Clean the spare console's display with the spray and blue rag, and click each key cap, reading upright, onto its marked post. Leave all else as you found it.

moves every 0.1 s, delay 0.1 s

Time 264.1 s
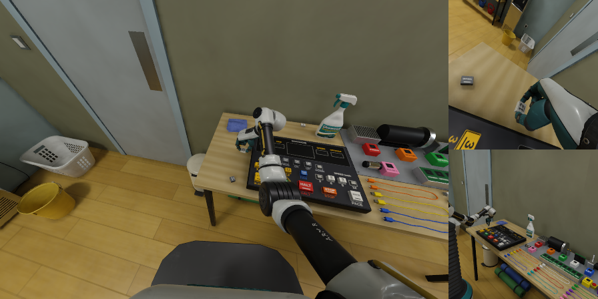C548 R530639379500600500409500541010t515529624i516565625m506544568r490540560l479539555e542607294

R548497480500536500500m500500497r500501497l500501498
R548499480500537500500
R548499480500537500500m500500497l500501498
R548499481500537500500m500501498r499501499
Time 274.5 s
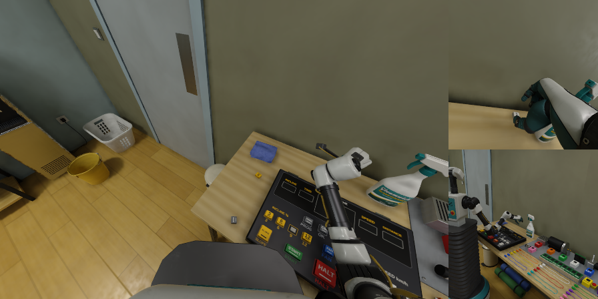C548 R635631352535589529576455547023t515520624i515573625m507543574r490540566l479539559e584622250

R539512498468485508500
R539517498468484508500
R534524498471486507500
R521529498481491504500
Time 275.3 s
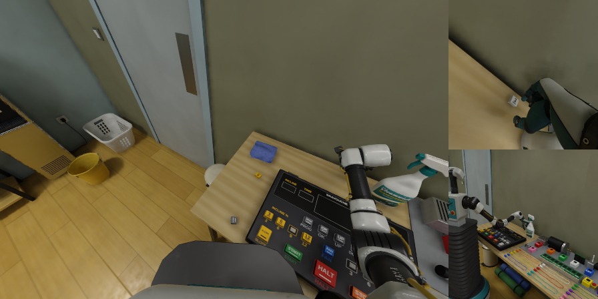C548 R654649349520597484562500578023t515520624i515573625m507543574r490540566l479539559e594610266

hold
hold
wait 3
R502498504
R505500509
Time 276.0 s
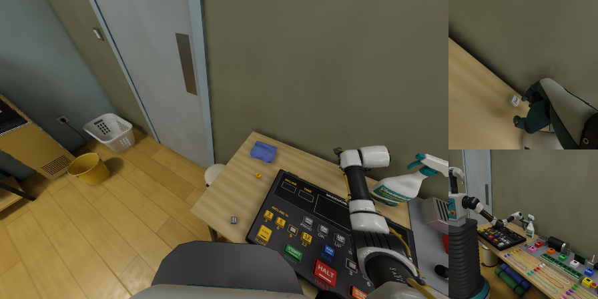C548 R654649349520597484562500578023t515520624i515573625m507543574r490540566l479539559e594610266

R505504511500499500500
R504509509500498500500
R502512505
R501512501
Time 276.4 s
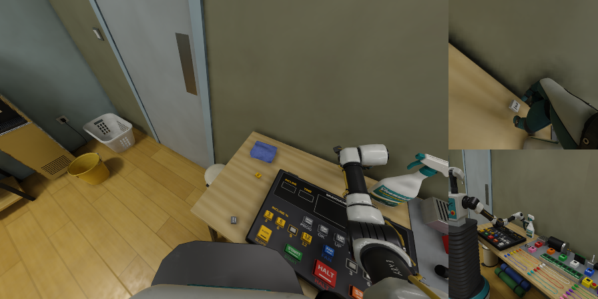C548 R656652353520597484561501579023t515520624i515573625m507543574r490540566l479539559e592608272

R500509499
R499507499
hold
hold
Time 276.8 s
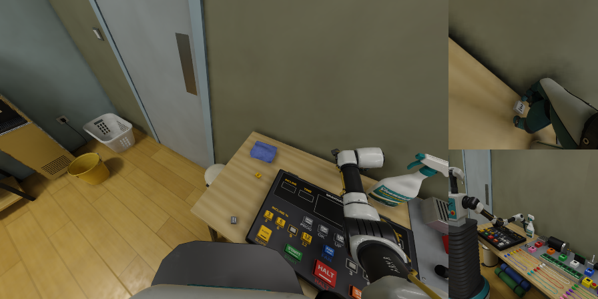C548 R657657354520597484561500579023t515520624i515573625m507543574r490540566l479539559e591608273

R499499499t500501500
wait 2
Rt500506500i500496500
hold
Ri500496500
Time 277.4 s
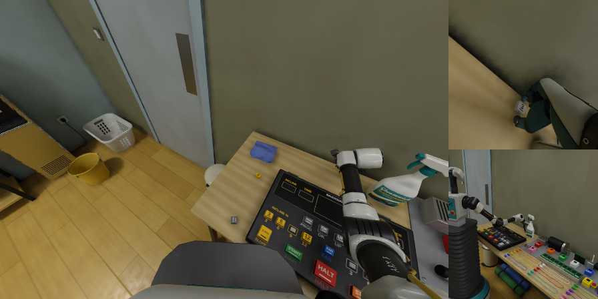C548 R657657354520597484561500579020t514522625i515571625m507543574r490540566l479539559e591608273

Rt501505500i500496500
Rt501505500i500496500
Rt500505500i500495500
Rt500506500i500495500
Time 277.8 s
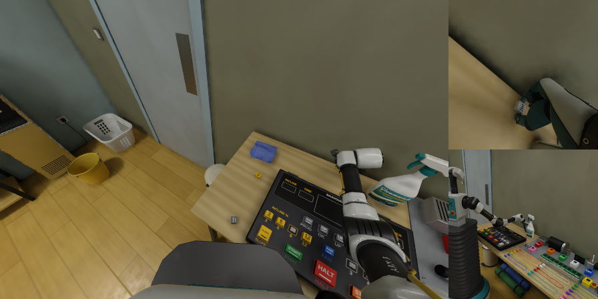C548 R657657354520597484561500579013t514527625i515567625m507543574r490540566l479539559e591608273

Rt501506500i501495500
Rt501506500i501495500
Rt501504499i500496499
Rt501508497i501492497m500500499r500501498l500500499
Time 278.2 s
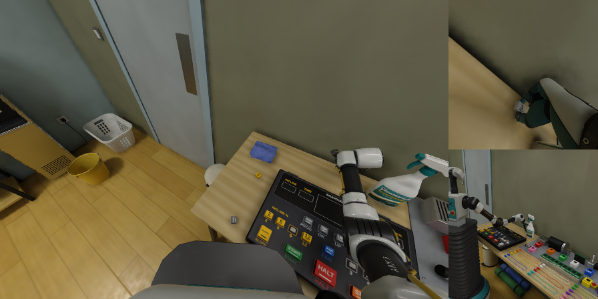C548 R657657354520597484561500579008t514530625i515564626m507543574r490540566l479539559e591608273

Rt502512496i502488496m500500497r500500497l501500497
hold
Rt502513496m500500497r500500497l501501497
Rm500500497r500500497
Rm500500497l500500498
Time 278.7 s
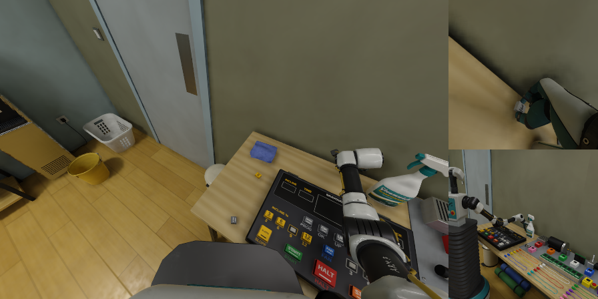C548 R657657354520597484561500579007t514531624i516563625m507543570r491540562l479540556e591608273

Rt501512497m500500497r500500497l500500498
hold
Rm500500497r500501497l500501498
hold
Rm500500497r499501498l500501498
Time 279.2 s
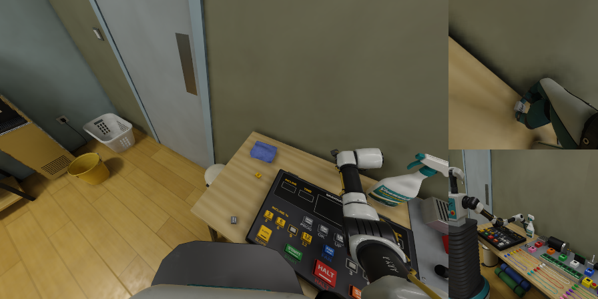C548 R657657354520597484561500579007t514531624i515563625m507543566r491541558l479540553e591608273

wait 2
Rm500501499r500502499l500501499
R498497499
R498494498
R499485498t501510497i501491497m500501500
R499473499t501506498i500494498l500500501
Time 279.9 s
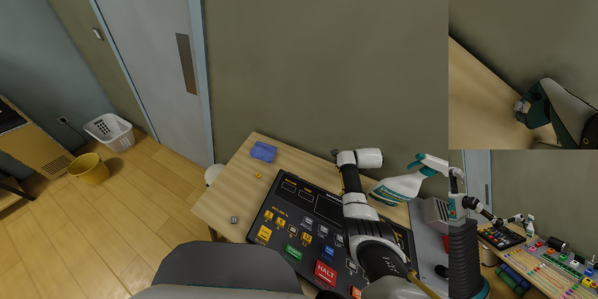C548 R656656353520597484561500579008t514531624i516563625m507544563r490543556l478542550e591608272

R497461498500497499500t501505499i500495499m500500502r500500502l501499502
R493452496500491499500r500499502
R487455492500482500500m500499503r500499502l501499502
R481469489500472501500t501507498i501493498
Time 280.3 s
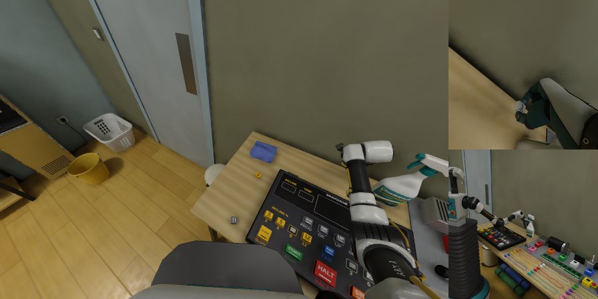C548 R656643353522596485557500582009t515531624i515564625m507545564r490542557l479541552e595607269

R476482487500465501500t501508498i501492498m499500501
R474488487500462500500t501509498i502491498m499501499r500501499l500500499
R476490489500465500500t501510497i502490497m500501498r500501498
R480492491500471501500t501511497i502489497m500501498l500501498
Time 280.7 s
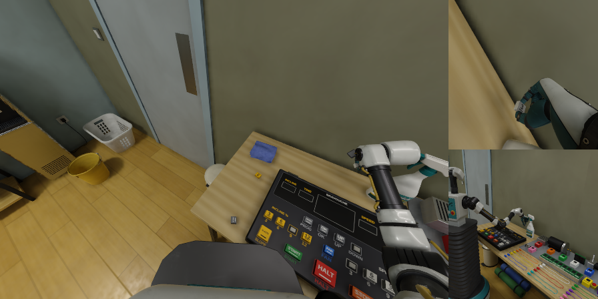C548 R647634349526596495517500598008t515531624i515564625m506544565r490542558l479541553e606604254

R486494494500481501500i501488497
R493497497500491501500m500500499
Rt501510497i501490497
Rt501506498i501494498
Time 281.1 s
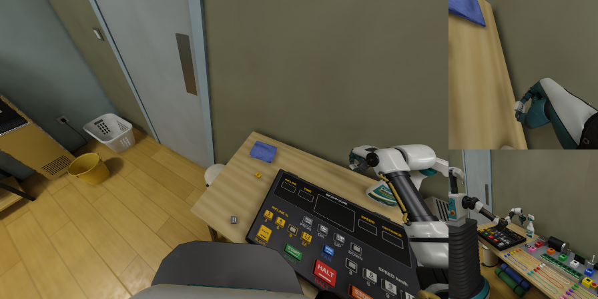C548 R642633347526596503489500599008t515531624i515563626m506545563r490543557l478542551e613598246

R499498500t501505499i501495499m500500501r499500501l500499501
Rt500505499m500499502l500499502
Rm500499503r500499502
B500502497
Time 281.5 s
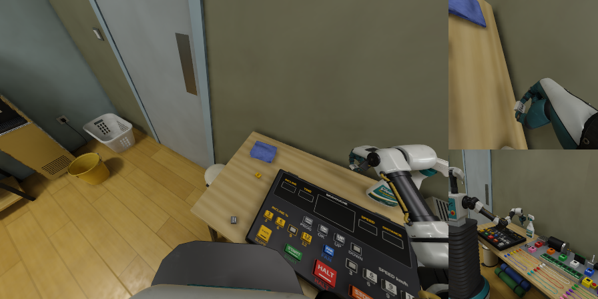C548 R642633347526597503489500599008t515531624i516564626m507544564r490543558l478541552e613598246

B500509490
B500520479
B501531467
B502540457
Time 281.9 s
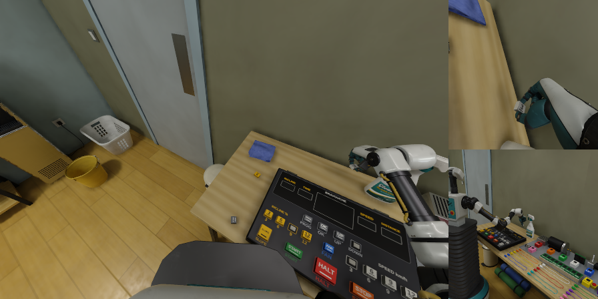C548 R641633347525597503489500599008t514531624i516564626m507544566r490542559l478541553e610598246

B503548448
B503555440
B504560434
B504564430
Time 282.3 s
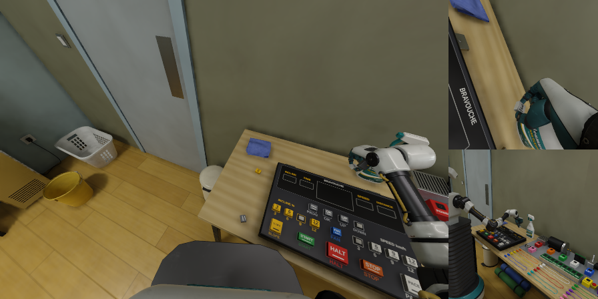C548 R641633347526597503489500599008t514531624i516564626m507544566r490542559l478541553e609598244

B505567427
B505568426
B505566427
B504562431
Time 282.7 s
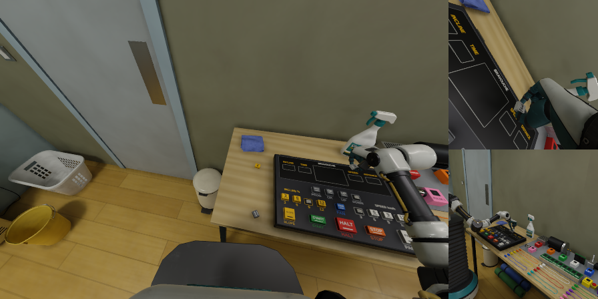C548 R642632348526597503489500599008t514531624i516564626m507544566r490542559l478541553e610598244

B504558436
B503552443
B502545451
B501537459
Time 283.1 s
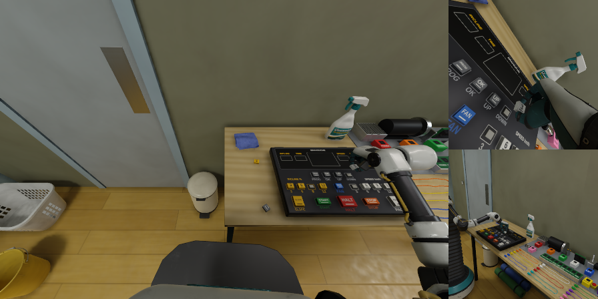C548 R643632347526597503489500599008t514531624i516564626m507544566r490542559l478541553e614598246

B501527470
B501517481
hold
hold
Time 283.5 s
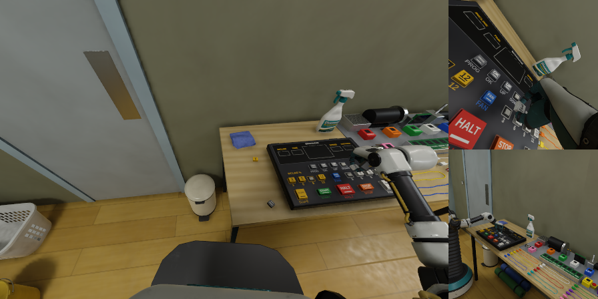C548 R643632347526597503489500599008t514531624i516564626m507544566r490542559l478541553e615598246

hold
hold
hold
hold
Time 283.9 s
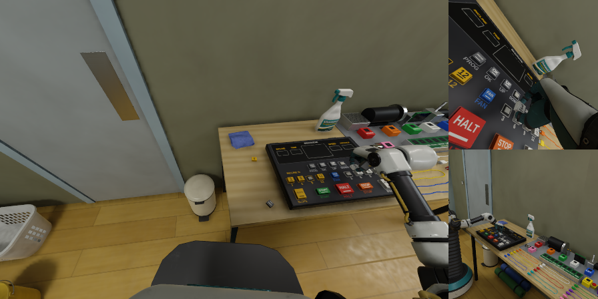C548 R642633347526597503489500599008t514531624i516564626m507544566r490542559l478541553e612598246

hold
hold
hold
hold
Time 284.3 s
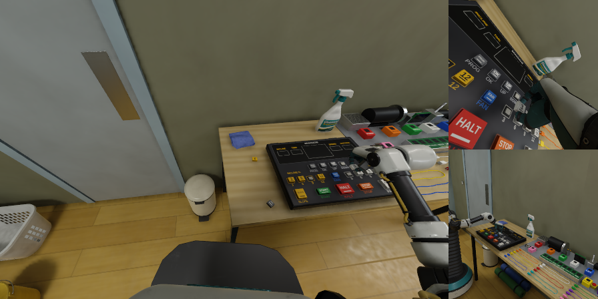C548 R642633347526597503489500599008t514531624i516564626m507544566r490542559l478541553e613598246

hold
R501506499
R502513498
R502514498
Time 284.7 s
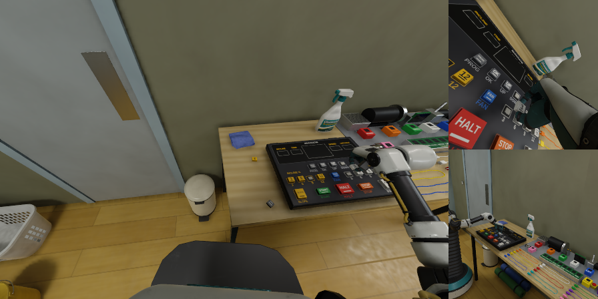C548 R642633347526597503489500599008t514531624i516564626m507544566r490542559l478541553e613598246

R501508498
hold
hold
hold
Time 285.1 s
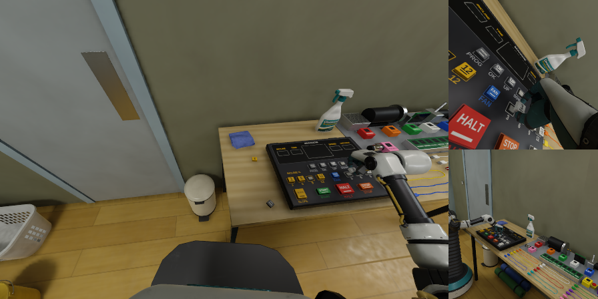C548 R643638347526597503489500599008t514531624i516564626m507544566r490542559l478541553e612600246

R499498500
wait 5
R498498500
hold
hold
hold
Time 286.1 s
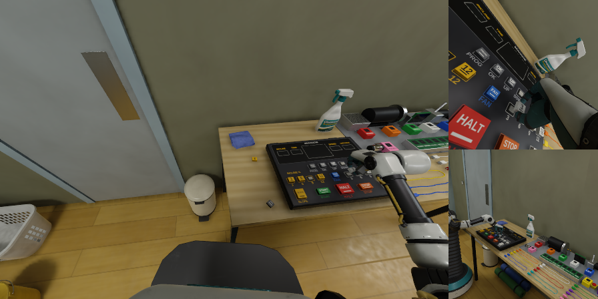C548 R643638347526597503489500599008t514531624i516564626m507544566r490542559l478541553e611600246

R498505498503500500500
R498511496505501500500
R498513496
R499508498502500500500
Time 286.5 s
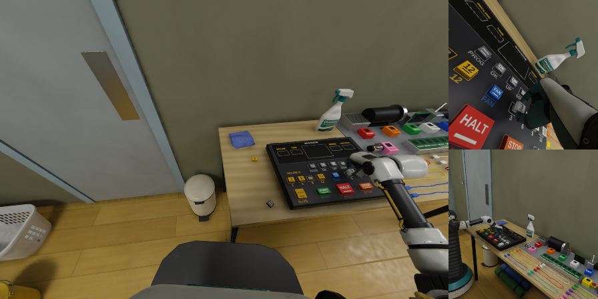C548 R643641346526596506489496599008t514531624i516564626m507544566r490542559l478541553e612600243

R499505499t501505499i500494498m500500501r500500501l501500501
R499503500
hold
hold
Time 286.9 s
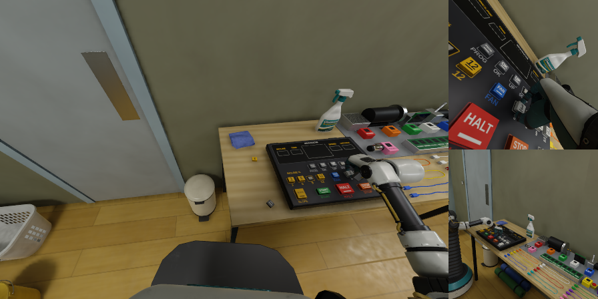C548 R643644346526596507489495599008t515530625i515563625m507544567r490542560l479541554e611601242

R499499499
hold
hold
R499498500t501504499i501496499
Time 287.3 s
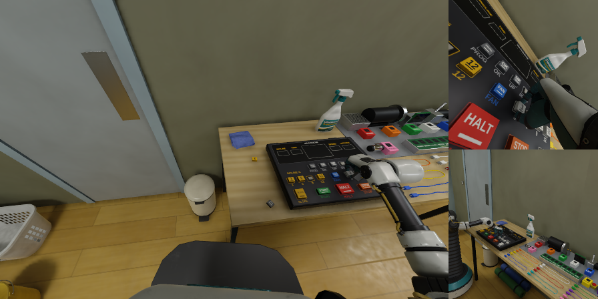C548 R643644346526596507489495599008t515530625i515563625m507544567r490542560l479541554e611601243

R499497500t500501500i500499500
Rt500499500i500501500
R498495500t500497500i500503500
R498490499t500495500i500505500
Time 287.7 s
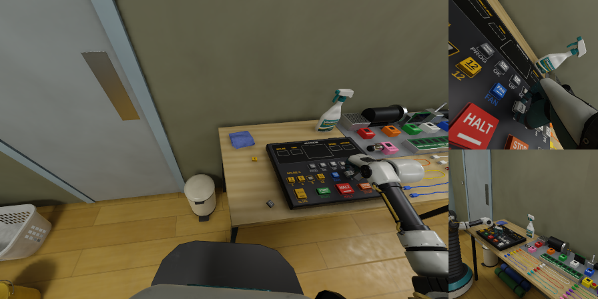C548 R643644346526596507489495599010t515529625i515565626m507544567r490542560l479541554e611601243

R499484500500500501500t500489500i500510500m500500502r500500502l500499502
R501485505500500505500t500491500m500498504r500500503l500499504
R502489511500500510500i500505500m500500506r500500503l500499504
R504493518501499517500l501499503
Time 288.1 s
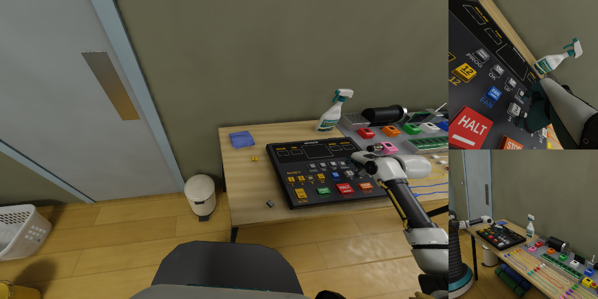C548 R643639348519598507490495599025t515519625i515575626m507543571r490542562l478540557e612599246

R503496522501498521500r500500502l500500502
R501503516501499515500m500500501l500500501
R498511507l500500501
R498518500m500500501r500499501
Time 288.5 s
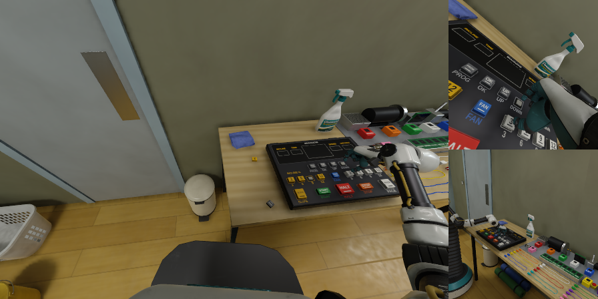C548 R643640354499600508490492599026t515518625i515575626m507544574r490542564l478539559e610597255

R499519498t501501500
R499521498r500499501
R499520499500500501500
hold
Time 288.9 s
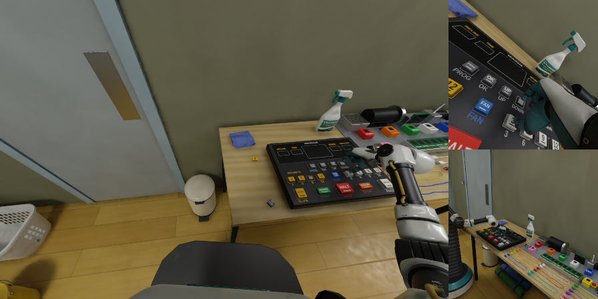C548 R645641356501600508489492599024t514520623i515575626m507544574r490541565l479539560e610599260

hold
hold
R497515500t500499502
R497509500
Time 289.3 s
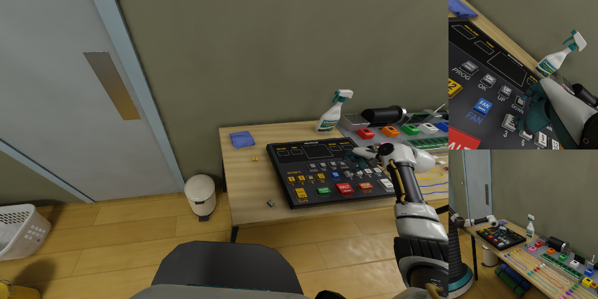C548 R645641356500600507489493599025t515519624i515575626m507544574r490540566l479539560e610598260

R498499499
R496490500502499500500
R484487502502494500500
R469488505501489499500
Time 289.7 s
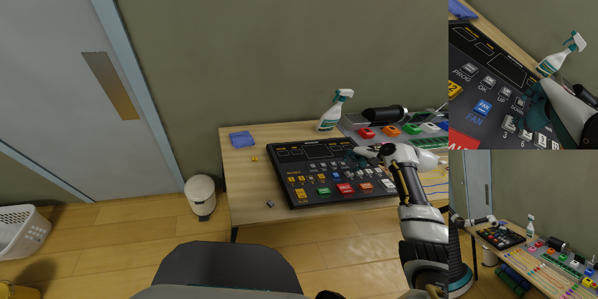C548 R641639355499600508487492599026t515518625i515575626m507544574r490540566l479539560e610598256

R453494508500483499500t500500499
R443497512500479499500
R439498514499476499500
R439498514499476499500
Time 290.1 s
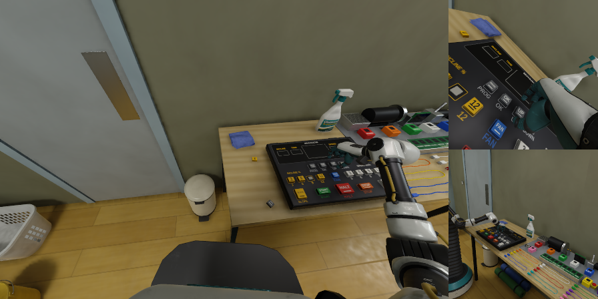C548 R622638359498600507461493592026t515519625i515575626m507544574r490540566l479539560e604603262

R439498513499476499500
R439498513499476499500
R439497513499476499500
R439498513499476499500
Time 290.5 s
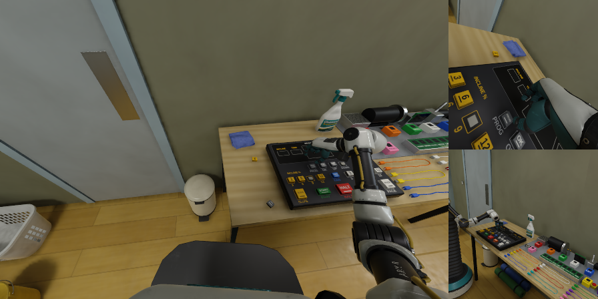C548 R601638364498600505436495577026t515518624i515575626m507544574r490540566l479539560e595607270

R439498513499476499500
R439498513499476498500
R438498512499477498500
R438498512498477499500
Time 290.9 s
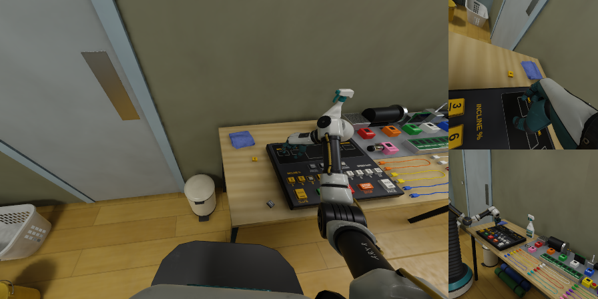C548 R577638369499600503414497552026t515518624i515575626m507544574r490540566l479539560e579608283

R439498512498476499500
R440499513499476499500
R442506512499478499500
R449514510499480499500
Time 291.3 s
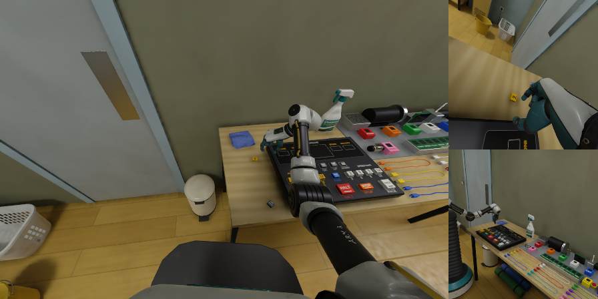C548 R551639375499600501402499518026t515518624i515575626m507544574r490540566l479539560e557601298

R467522506500487499500
R486525502
R497520499
R500510499
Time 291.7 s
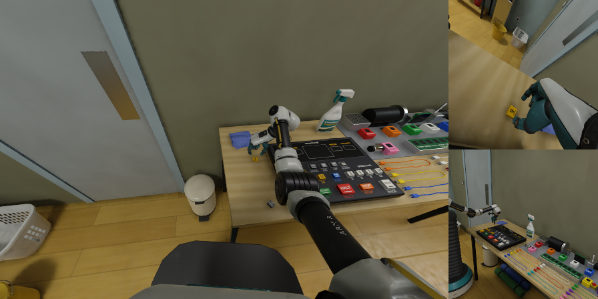C548 R543647377500600500400500506026t515518624i515575626m507544574r490540566l479539560e551597302

R499503499
hold
hold
hold
